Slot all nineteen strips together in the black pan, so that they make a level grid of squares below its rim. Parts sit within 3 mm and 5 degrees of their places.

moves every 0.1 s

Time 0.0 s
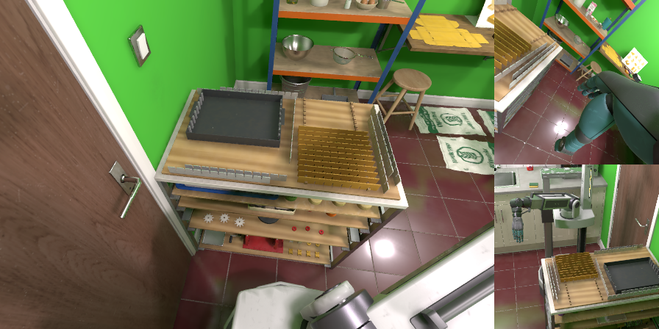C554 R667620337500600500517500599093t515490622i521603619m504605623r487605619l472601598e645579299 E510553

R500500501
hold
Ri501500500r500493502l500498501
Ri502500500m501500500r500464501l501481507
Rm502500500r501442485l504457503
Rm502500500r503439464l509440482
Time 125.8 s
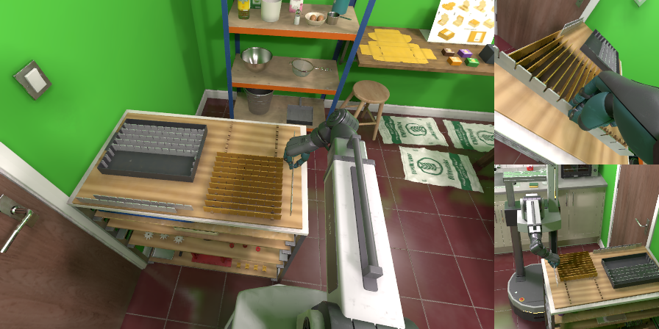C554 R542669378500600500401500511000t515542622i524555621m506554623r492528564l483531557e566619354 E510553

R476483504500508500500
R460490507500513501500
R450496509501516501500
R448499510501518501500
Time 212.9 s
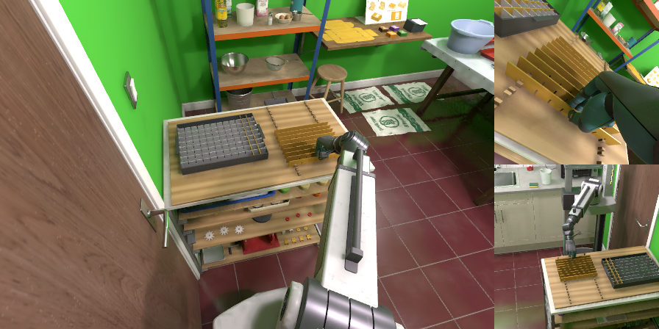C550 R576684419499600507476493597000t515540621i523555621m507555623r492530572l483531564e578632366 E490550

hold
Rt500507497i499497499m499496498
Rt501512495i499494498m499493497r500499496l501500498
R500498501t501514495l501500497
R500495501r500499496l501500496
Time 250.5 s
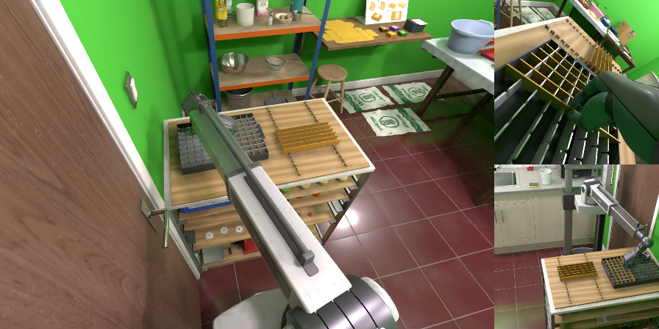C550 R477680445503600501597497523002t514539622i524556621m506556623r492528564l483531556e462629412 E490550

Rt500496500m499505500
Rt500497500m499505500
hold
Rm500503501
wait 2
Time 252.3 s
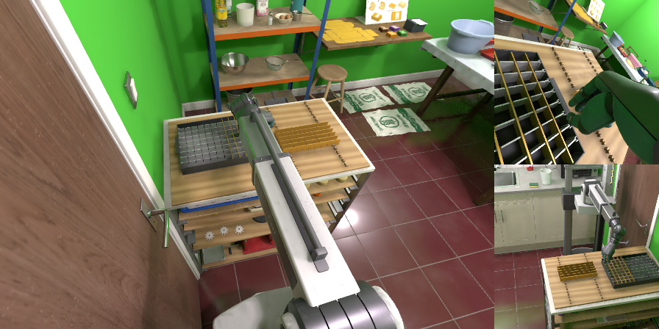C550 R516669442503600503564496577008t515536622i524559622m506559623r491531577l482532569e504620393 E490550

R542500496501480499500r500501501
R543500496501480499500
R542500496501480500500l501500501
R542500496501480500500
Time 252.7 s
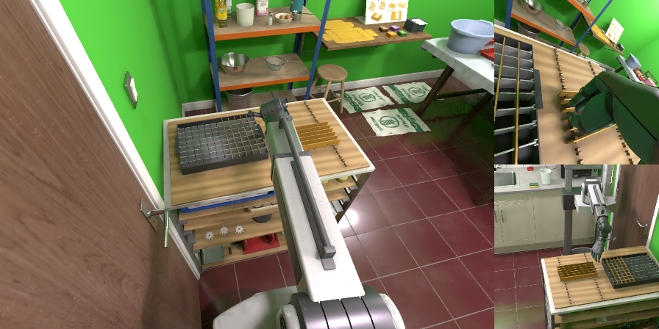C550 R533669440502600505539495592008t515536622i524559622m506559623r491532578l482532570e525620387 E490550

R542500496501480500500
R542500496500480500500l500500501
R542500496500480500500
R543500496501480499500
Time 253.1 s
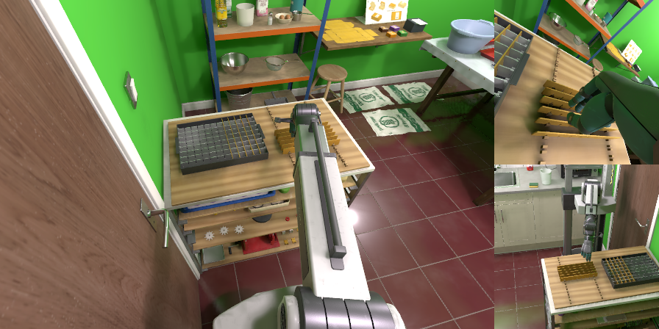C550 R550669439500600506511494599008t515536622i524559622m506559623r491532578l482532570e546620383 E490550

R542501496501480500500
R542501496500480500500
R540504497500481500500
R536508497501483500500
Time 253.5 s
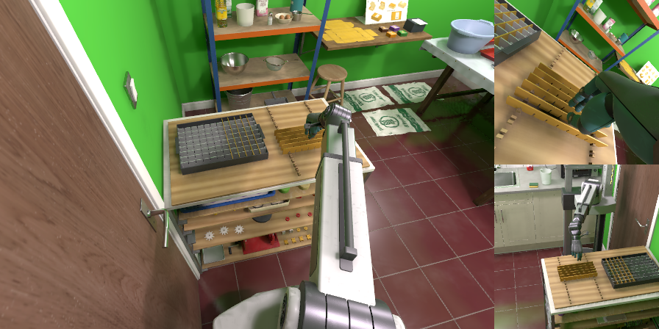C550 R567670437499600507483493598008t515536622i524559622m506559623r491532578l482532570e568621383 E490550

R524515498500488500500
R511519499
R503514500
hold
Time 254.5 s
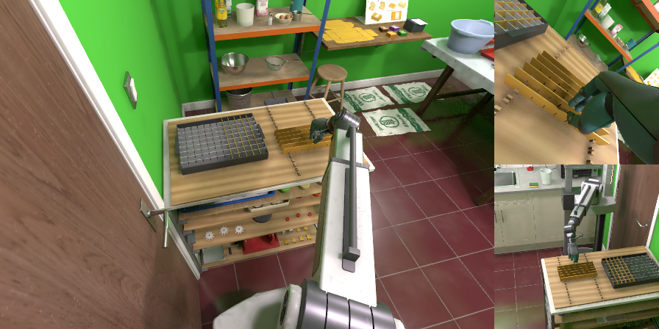C550 R572676437498600506476493597008t515536622i524559622m506559623r491532578l482532570e576626384 E490550

hold
hold
R500507501500499500500
R500513502
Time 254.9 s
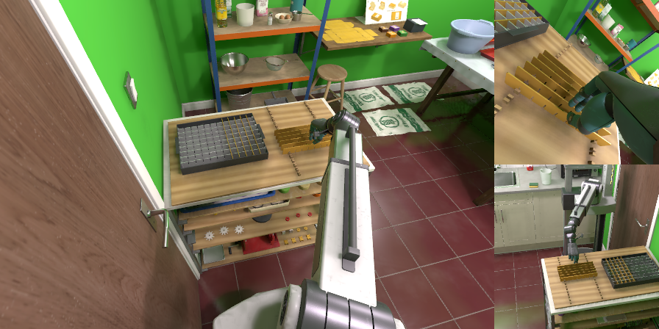C550 R571677437498600506475493597008t515536622i524559622m506559623r491532578l482532570e576627384 E490550

R500514502
R500513501
R500511500
R501509500
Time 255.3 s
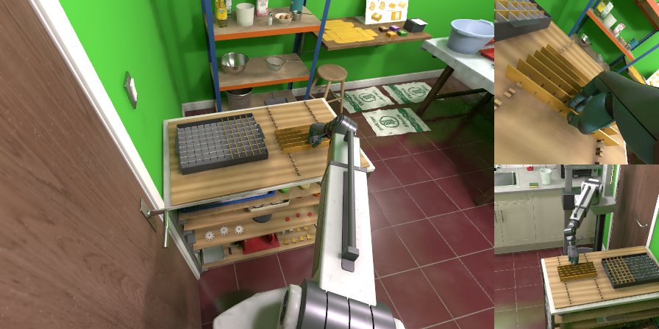C550 R572682437498600506475493597008t515536622i524559622m506559623r491532578l482532570e576632384 E490550

R500506501
R500503501
hold
Rt500502500i500498500m500498500
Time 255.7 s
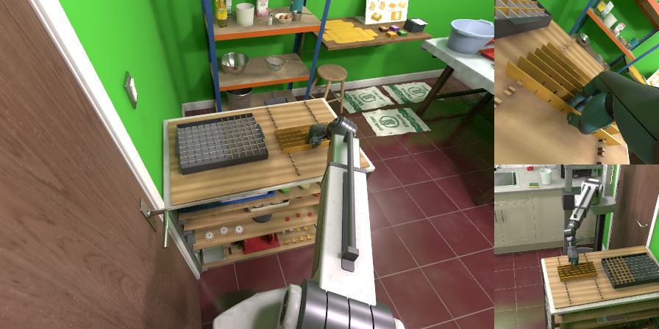C550 R572684437498600506475493597008t515536622i524559622m506559623r491532578l482532570e576633384 E490550

Rt500505500i500495499m500494500
Rt500505500
Rt500505500i500495499m500494500
Rt500501499i500499500m500498499
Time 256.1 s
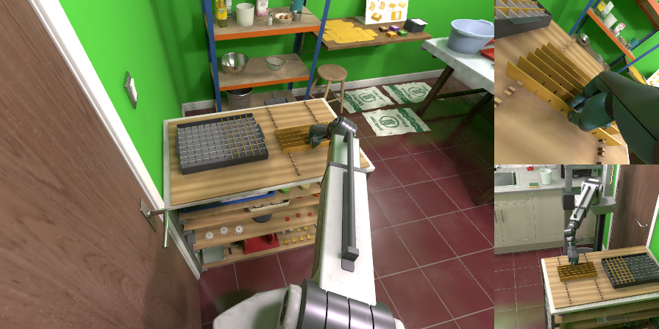C550 R572684437498600506475493597000t515539623i524554621m507554624r491532578l482532570e576633384 E490550

Rt500505497i499498499m500498498r500499497l501500499
Rr500499496l501499497
Rt501507498i499497499m499496499l501499496
Rr500499496l501499496
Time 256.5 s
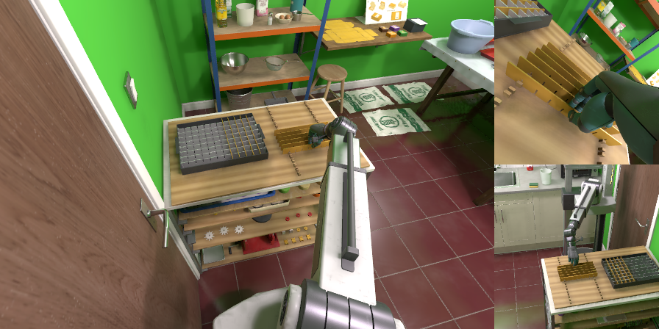C550 R572684437498600506475493597000t515540622i524554621m506554623r492531575l482531567e576633384 E490550

R500499500t501507498i499496499m499495498r500499496
R500496500t501512495i499494498m500493496r500499496l501500497
R500491501t502516493i498493497m500491495r500499496l501500497
R500483501m499492496r500499496l501500496
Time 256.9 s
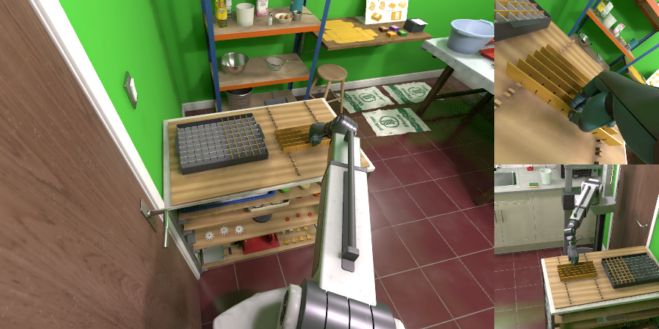C550 R572681437498600506475493597000t515540622i523553621m507553623r492530571l483531563e576631384 E490550

R500476501r500499496l501500496
R500474501r500499496l501500497
R500478500i499493498r500499496l501500497
R500487501
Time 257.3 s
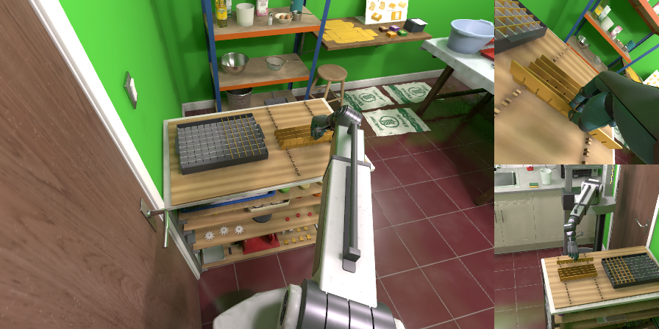C550 R572671437498600506475493597000t515541622i523554621m506553623r492528567l483531558e576623384 E490550

Rr500500497
R500499501
hold
R499498500r500501497
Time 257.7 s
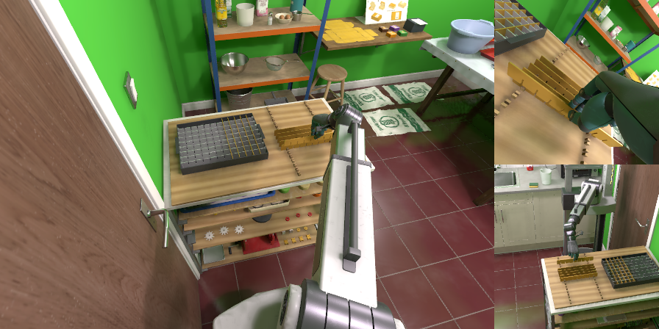C550 R572671437498600506475493597000t515540622i524553621m506553623r492528565l483531557e576622384 E490550

R496491501500502500500
R491483502500504500500
R478485502500509499500
R466492503500515499500
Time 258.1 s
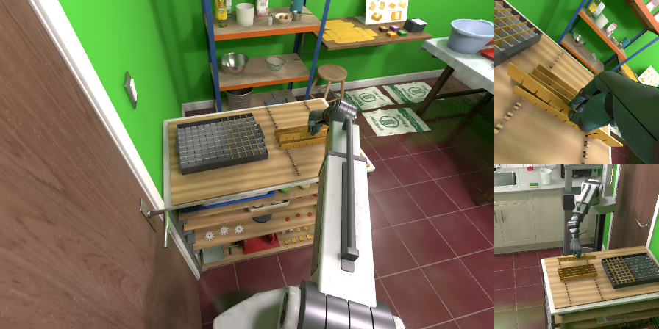C550 R565666437499600506484494599000t515540622i524553621m506553623r493529564l483531557e570618383 E490550

R458497504500518499500
R456499504500519500500
R456500504499519500500
R456500504499519500500
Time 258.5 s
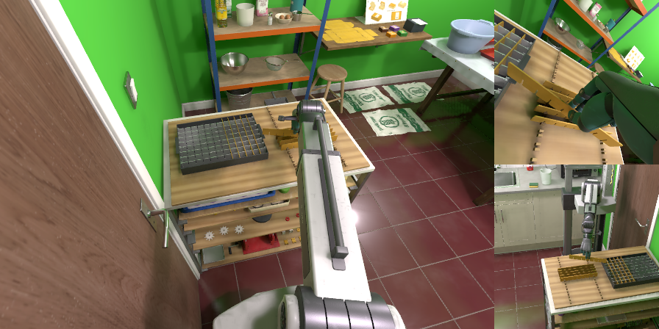C550 R547665439502600505511494599000t515540622i524553621m506553623r493529564l483531557e549617383 E490550

R456500504500519500500
R456500504500519500500
R457500504499519500500
R457500505499519500500
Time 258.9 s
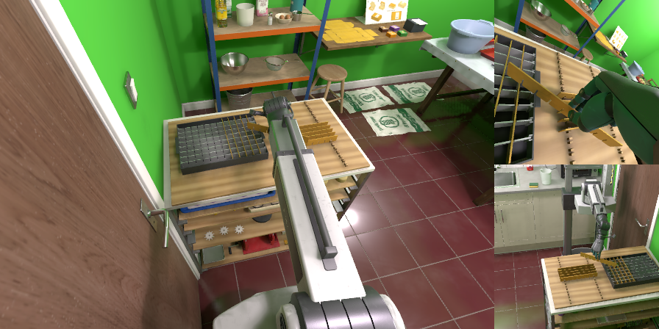C550 R529665440503600504538495592000t515540622i524553621m506553623r493529564l483531557e527617385 E490550

R457500505499519500500
R457500504499519500500
R457500504499519500500
R457500504499519500500
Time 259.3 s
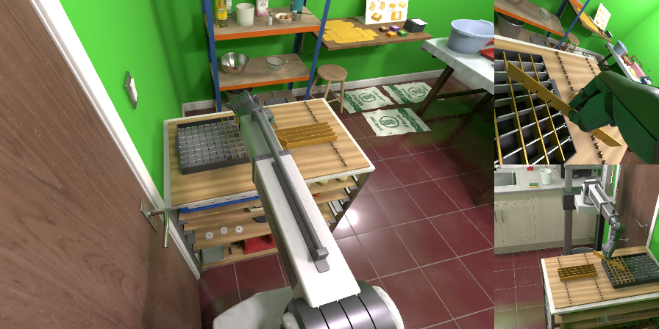C550 R511665441505600502562495578000t515540622i524553621m506553623r493529564l483531557e504617391 E490550

R457500505499519500500
R457500505499519500500
R457500504499519501500
R457500504499519501500t501516494
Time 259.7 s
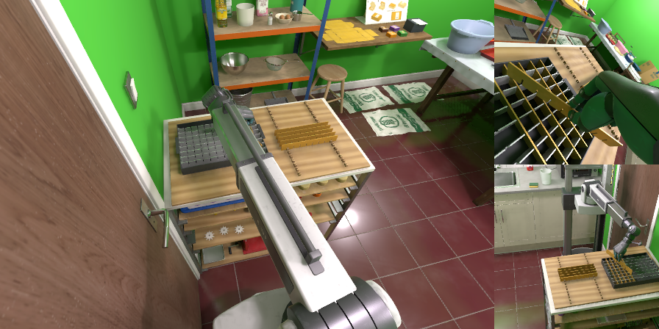C550 R493665442504600500581496558000t515540622i524553621m506553623r493529564l483531557e483617399 E490550

R458500504499519501500
R458500505499518500500
R460501504499518500500
R464503504499516501500
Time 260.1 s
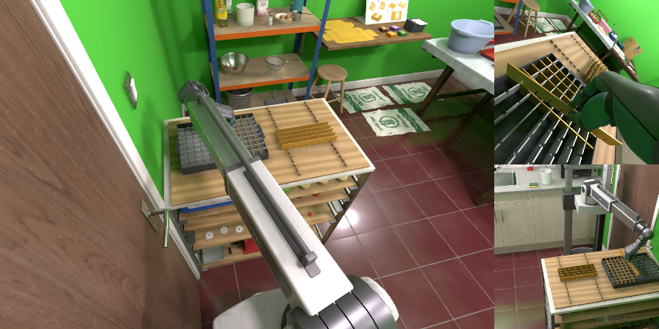C550 R475665443504600498594497535000t515540622i524553621m506553623r493529564l483531557e463617408 E490550

R476508503499511501500
R489513502500505501500
R497510500
R500503500
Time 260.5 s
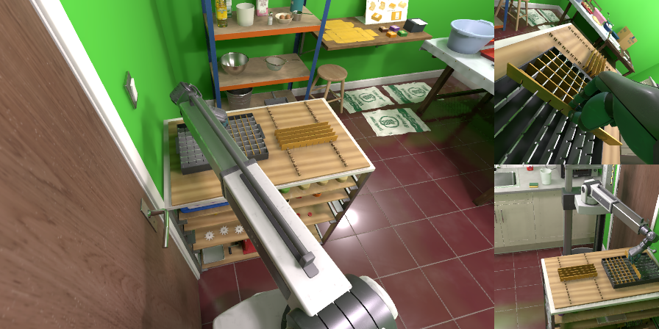C550 R470669443503600498596498528000t515540622i524553621m506553623r493529564l483531557e456620411 E490550

R501499500499500500500
hold
hold
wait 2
R502499501
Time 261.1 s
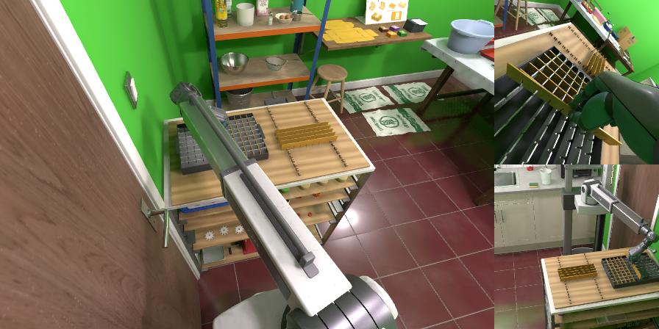C550 R470669443503600497596498528000t515540622i524553621m506553623r493529564l483531557e455620412 E490550

R503499501
hold
hold
hold
R501501500500502502500
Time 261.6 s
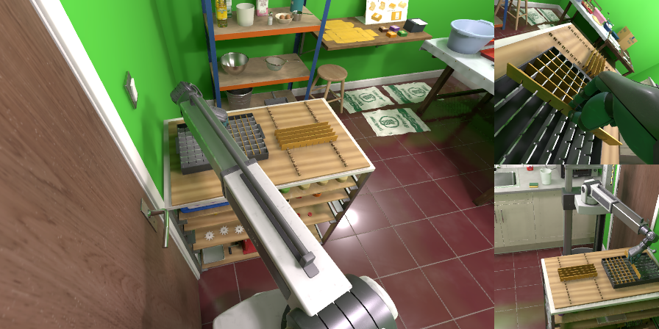C550 R470669443503600497596498528000t515540622i524553621m506553623r493529564l483531557e456620412 E490550

R501503501500503503500
R501505501
R501505501
R501505500
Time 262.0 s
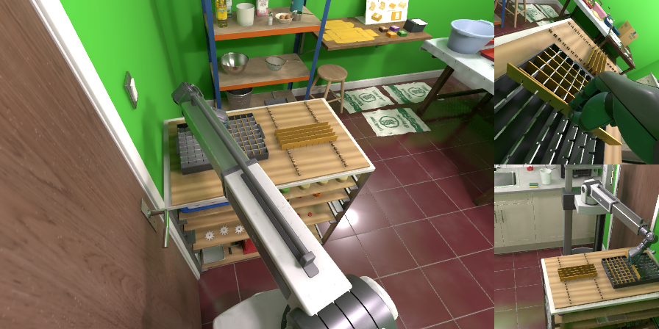C550 R470671444501600497597500525000t515540622i524553621m506553623r493529564l483531557e456621413 E490550

R501505500
R501505501
R501504502
R501503502
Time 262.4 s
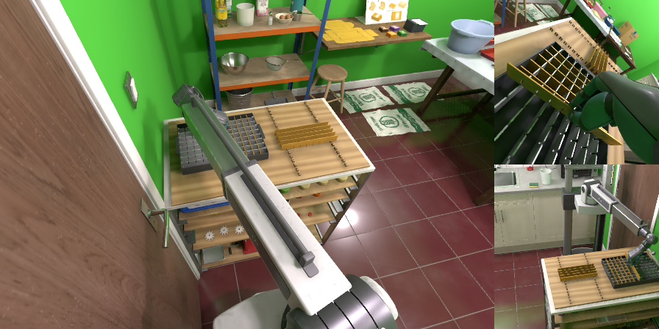C550 R470673444501600497597500525000t514540622i524553621m506553623r493529564l483531557e456623413 E490550

R501502501
R501502501
R501503501501500501500
R501503501502500501500
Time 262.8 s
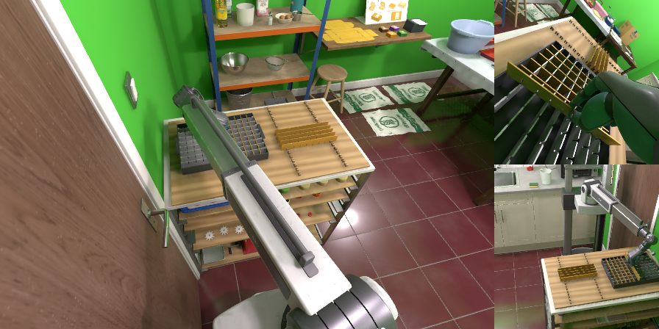C550 R470674444500600498597501525000t514540622i523553621m506553623r493529564l483531557e456624413 E490550

R501503500
R501505500502500500500
R501505500503500501500
R501503500t502517492i499495498
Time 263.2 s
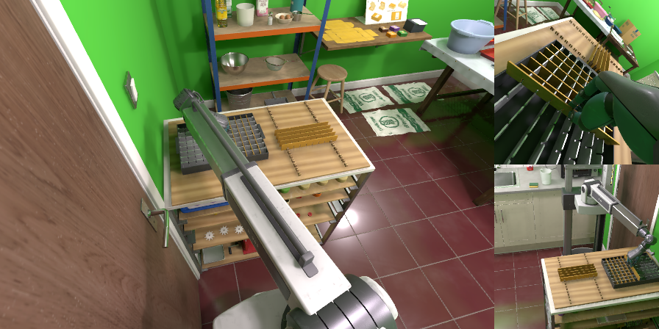C550 R470676444499600501597500525000t514540622i523553621m506553623r493529564l483531557e457625411 E490550

hold
hold
hold
hold
R501503500
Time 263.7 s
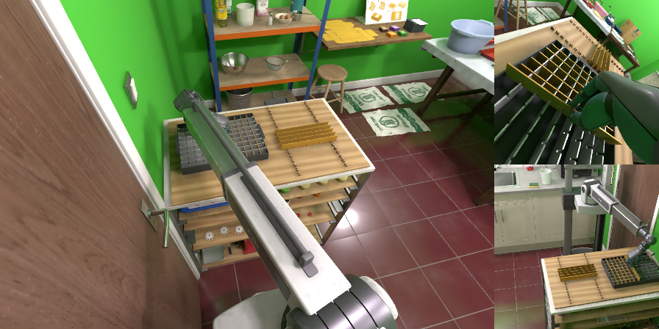C550 R470676444499600501597500525000t514540622i524553621m506553623r493529564l483531557e457626410 E490550

R501506500
R501508500
R502507500t502513495i499496499m500494498r499500499
R502504500t500504498i500499499m500498499r500500499l500500501
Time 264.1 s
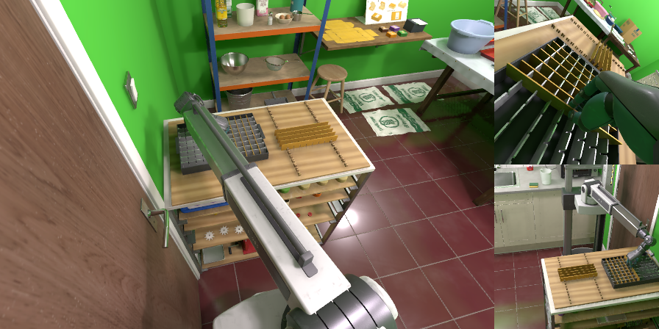C550 R470679443499600501597500525000t514540622i524553621m506553623r492529564l483531557e457628410 E490550

Rt500499500i500501500m500500499r501500500l501500500
R501500501m500501500r501500500l501500500
R501500501499501500500i500501500m500501500r499500500l501500500
Rt500500499i500501500m500502500r499500500l499500500
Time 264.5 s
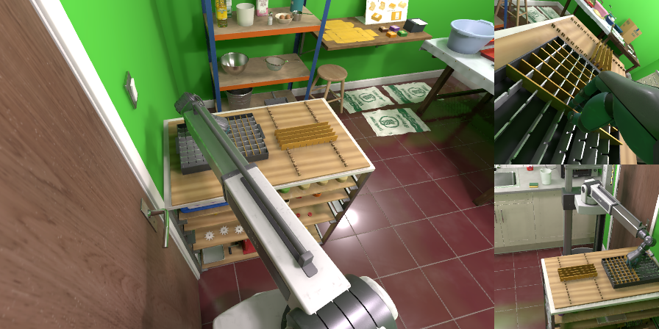C550 R470680443499600501597501525001t514538622i524554621m506554623r493529565l484531557e457628411 E490550

R501500500t500498500i500503501m500504500l499500500
Rt500497500i500504501m499505500
Ri500503501l501500500
Rt500499500i500501500m499504500
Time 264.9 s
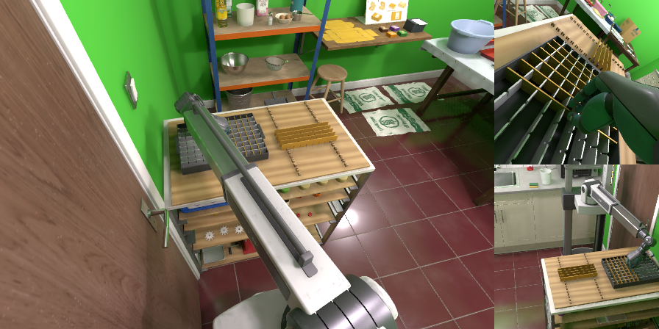C550 R470680443499600501597501524007t514536622i524558622m505557622r492529565l483531556e457628411 E490550

Rm500503501
Rm500503501
hold
hold
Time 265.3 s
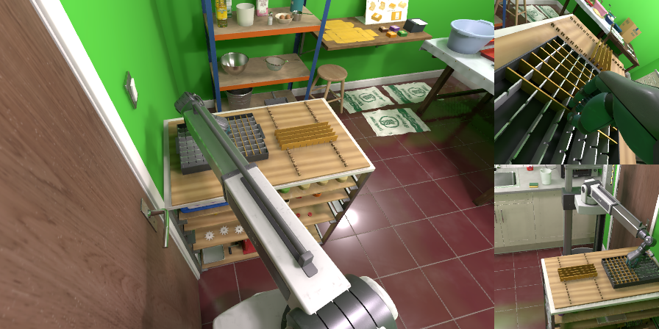C550 R470680443499600501597501524007t514536622i524558622m505558622r492529565l483531556e457628411 E490550

R502488500500499500500t501504499i500504501m501501500r499502513l499502514
R505477500500498500500t502510496i499502500m501498499r499502510l500501512
R517473500500493500500t502514494i499498499m501494497r499501503l500501505
R530478500500487500500t502512495i499496499m500494498r500499496l501500496
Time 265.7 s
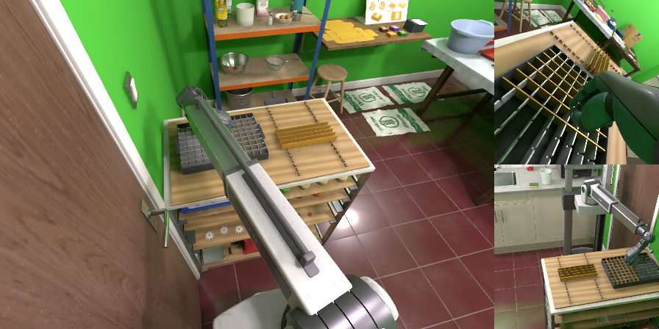C550 R475671443499600500595500531000t516546618i523558621m506555621r492530574l483531565e460622410 E490550

R539487500500483500500t499492503i501504501m500503502r500501503l500501504
R543495500501481499500i501502501
R545499500501480499500
R545500499501480499500i500498500
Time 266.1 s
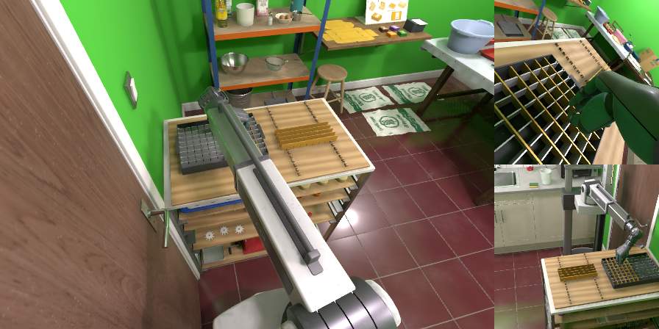C550 R492669443500600501583500556008t515537622i524560622m506559623r492532578l482532570e479619402 E490550

R545500499501480499500
R544500499501480499500
R544500500501480499500l500500501
R545500500501480499500
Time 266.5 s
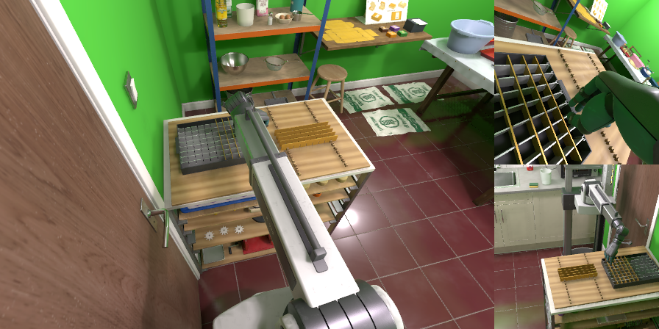C550 R511669443501600502563498578008t515537622i524559622m506559623r492532578l482532570e500620395 E490550

R545500499501480499500
R545500499501481500500
R545500499501481500500
R545500500501480499500
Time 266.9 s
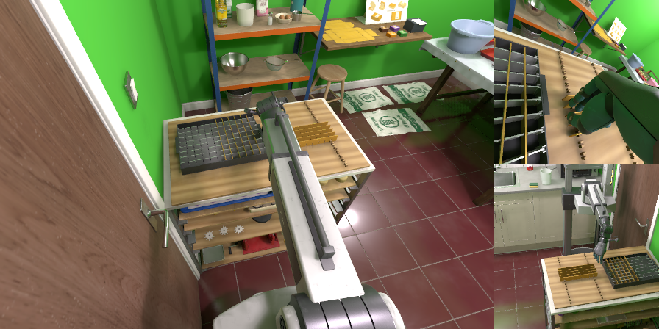C550 R529669443501600504539496592008t515536622i524559622m506559623r492532578l482532570e522620390 E490550

R544500500501480499500
R544500500501480500500
R545500499501480500500
R545500499501480499500
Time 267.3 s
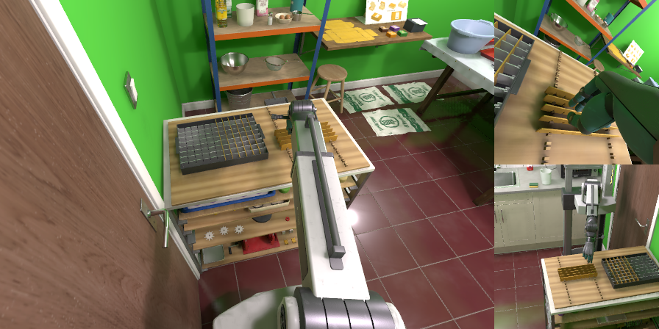C550 R548669443500600505510495599008t515536622i524559622m506559623r492532578l482532570e544620388 E490550

R545500499501480499500
R544501500501480500500
R542505500501481500500
R538509500501483500500
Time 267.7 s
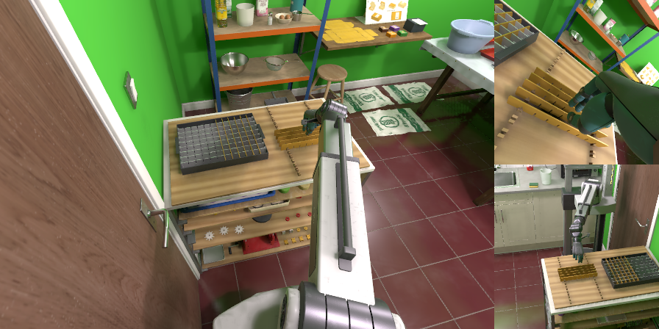C550 R566670443499600507483493598008t515536622i524559622m506559623r492532578l482532570e566621388 E490550

R525515500500488500500
R512518500
R503513500
hold
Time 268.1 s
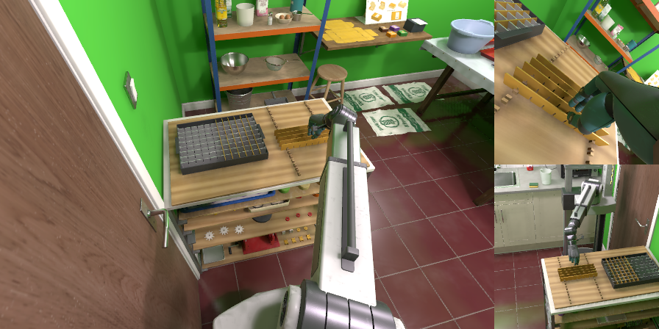C550 R571676443498600507475493597008t515536622i524559622m506559623r492532578l482532570e575626390 E490550

hold
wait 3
R499500501
R498501501
hold
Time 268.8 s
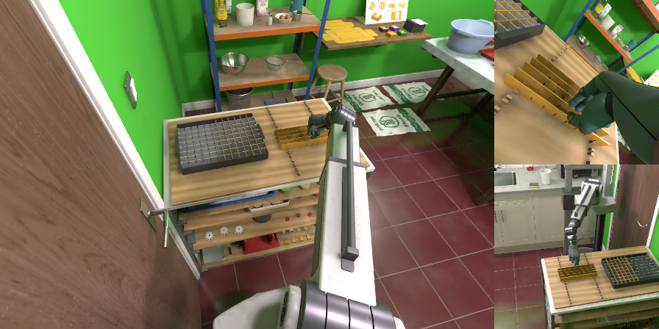C550 R570676443498600506475493597008t515536622i524559622m506559623r492532578l482532570e575626390 E490550

hold
hold
R500506501
R500512500
R500514500
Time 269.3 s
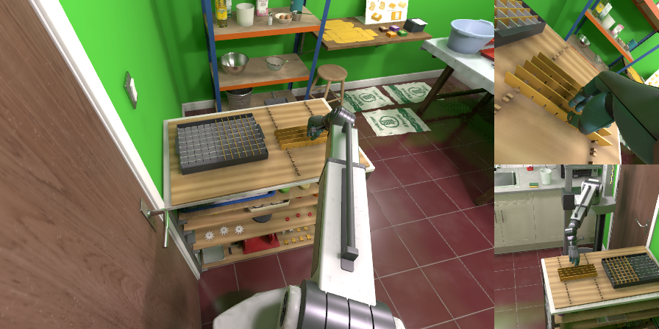C550 R570678443498600506475493597008t515536622i524559622m506559623r492532578l482532570e575628390 E490550

R500512500
R500511501
R500509501
R500505501
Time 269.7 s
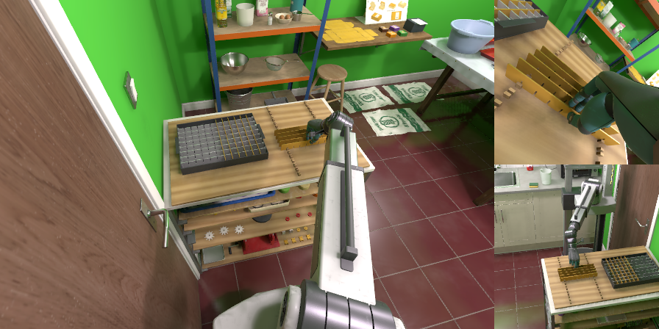C550 R570683443498600506475493597008t515536622i524559622m506559623r492532578l482532570e575632390 E490550

hold
hold
Rt500503500i500497499m500496500
Rt500505500i500495499m500495500
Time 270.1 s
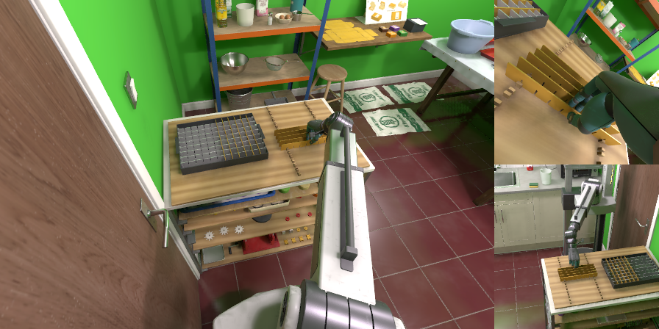C550 R570683443498600506475493597005t515538622i524557622m506557623r492532578l482532570e575633390 E490550

Ri500497499m500494500
Rt500504500i500502501m500495500
Rt500499500i500499500m500499500
Ri500496499m500500499
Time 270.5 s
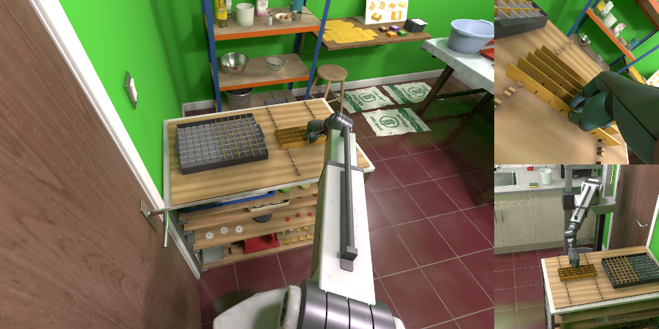C550 R570683443498600506475493597002t515539622i524556621m506554624r492532578l482532570e575633390 E490550

Rt501505498i500497499m500496498r500499499
Rt501507498r500499496l501500497
Ri499500500l501499497
R500498500t501510496i499498499m499494497r500499496l501499496
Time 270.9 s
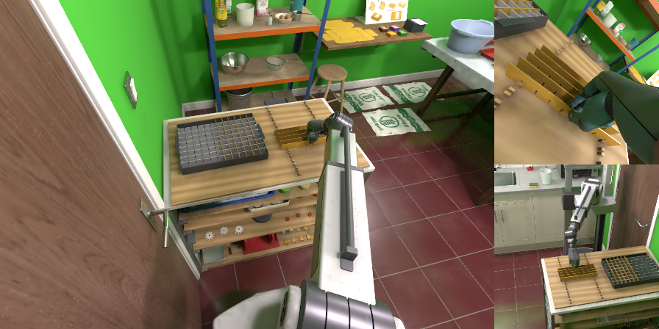C550 R570683443498600506475493597000t515540622i524555621m507554623r492531575l482531567e575633390 E490550

R500495500t502514494i498495498m499491496r500499496l501499496
R500488501t502515494i499494498r500499496l502500496
R500479501r500499496l502500496
R500474501m499491495r500499496l501500496
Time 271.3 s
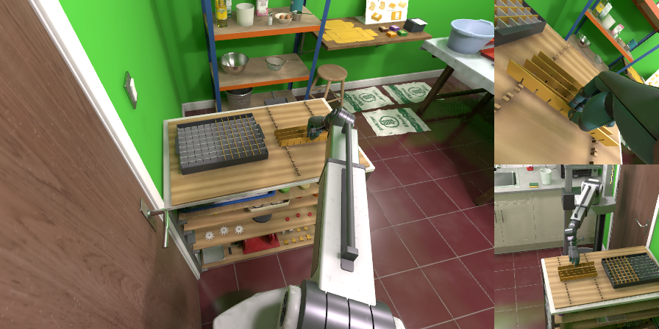C550 R570677443498600506475493597000t515541622i524554621m507553623r492530571l484531562e575628390 E490550

R500475500r500499496l500500496
R500482500t501514494i498494498r500499496
R500492501r500499496l500500497
R500498501r500500496
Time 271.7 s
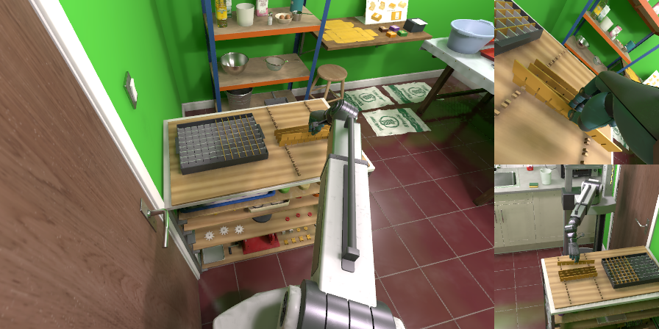C550 R570671443498600506475493597000t515541622i523555621m507553623r492528567l483531558e575622390 E490550

hold
hold
R496490501500501500500r500500497
R489482501500504500500
R474484500500510500500
